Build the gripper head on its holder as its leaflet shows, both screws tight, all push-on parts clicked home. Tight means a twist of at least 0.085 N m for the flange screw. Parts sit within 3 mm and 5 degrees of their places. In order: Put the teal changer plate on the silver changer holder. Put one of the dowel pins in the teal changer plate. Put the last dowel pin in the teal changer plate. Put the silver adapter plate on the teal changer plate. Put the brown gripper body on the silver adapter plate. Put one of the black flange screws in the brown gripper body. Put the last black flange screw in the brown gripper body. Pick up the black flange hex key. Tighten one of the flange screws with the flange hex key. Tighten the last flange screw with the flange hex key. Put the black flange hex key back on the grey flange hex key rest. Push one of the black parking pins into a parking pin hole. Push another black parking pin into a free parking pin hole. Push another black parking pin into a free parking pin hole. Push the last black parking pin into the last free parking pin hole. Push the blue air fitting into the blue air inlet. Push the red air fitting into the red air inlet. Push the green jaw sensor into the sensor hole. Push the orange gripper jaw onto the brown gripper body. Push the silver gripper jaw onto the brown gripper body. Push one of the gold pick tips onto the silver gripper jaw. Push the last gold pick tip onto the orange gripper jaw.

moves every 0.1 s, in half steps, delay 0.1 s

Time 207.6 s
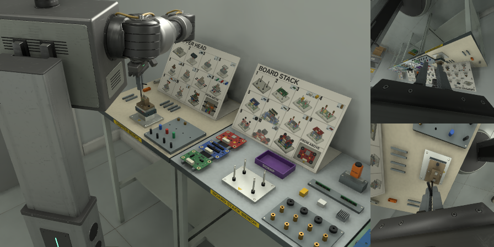C533 R446692620500600500458500409005e493612587 L351669613568571482525500597022e261604582

R503506500498600501500
R500506500500584500500
R502506499500572500500
R500506500500564500500
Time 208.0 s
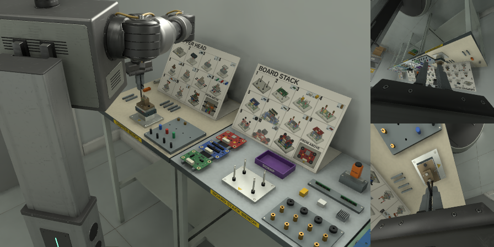C533 R446692620500600500411500454005e493612587 L351669613568571482525500597022e261604582

R500506500500564500500
R502506499500564500500
R500506500500554500500
R500506500500530500500
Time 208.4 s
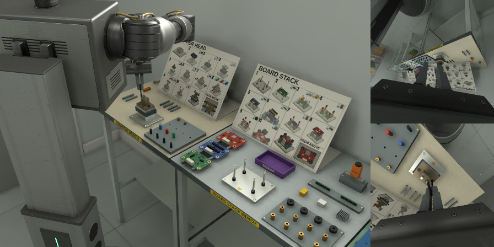C533 R446692620500600500400500497005e493612587 L351669613568571482525500597022e261604582

R501500502500496500500
hold
hold
R500500500
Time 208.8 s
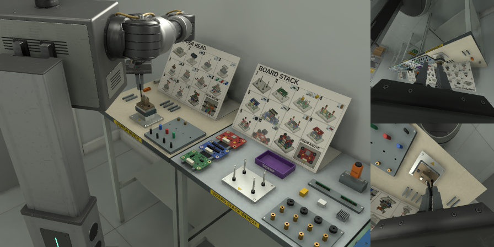C533 R446692620500600499400500498005e493612587 L351669613568571482525500597022e261604582

hold
hold
R500496500500494500500
R500492500500488500500e504482502
